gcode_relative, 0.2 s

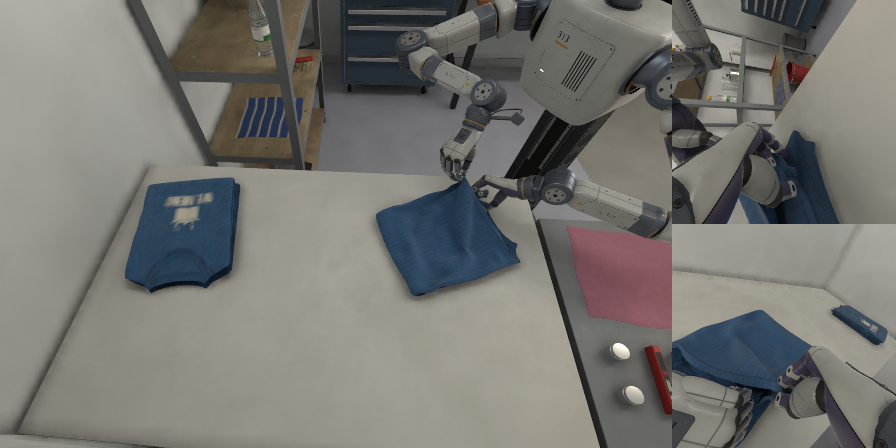R 471 54 904, 0 29 -96, 99 11 3, 0, tips 16 37 125, 22 51 126, 4 48 125, -13 47 122, -28 49 109. L 439 113 826, 63 -11 -76, 11 99 -6, 19, tips 15 -23 124, 15 -71 125, 6 -43 75, -10 -41 66, -21 -39 60. Base. Camera 1064 439 1641, -24 -48 -84, -88 48 -2

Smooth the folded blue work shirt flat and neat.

T2 G91 G1 X-0.2 Y2.7 Z0.0 A0.0 B0.0 C0.0 S13.0
T2 M100 (thumb) 0.1 -2.5 0.0
T2 M100 (index) 0.1 3.5 0.1
